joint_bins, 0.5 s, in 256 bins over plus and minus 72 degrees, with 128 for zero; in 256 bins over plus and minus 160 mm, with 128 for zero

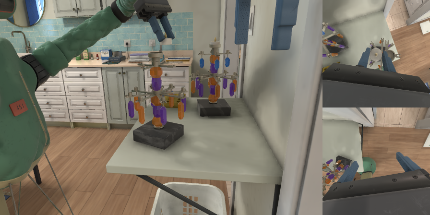R joints -24 133 33 93 128 -89 24, 731 -447 325, 0 0 -100, 0 -100 0, 110. L joints 123 33 -89 115 -75 71 38, 635 -58 321, 34 -37 -87, -74 -67 0, 35. Torso joints 475. Base. Camera 552 -799 345, 8 94 -32, 99 -9 -4

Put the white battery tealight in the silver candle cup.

128 128 128 128 128 128 128 255 130 123 129 131 127 127 137 76 128 128 128 128
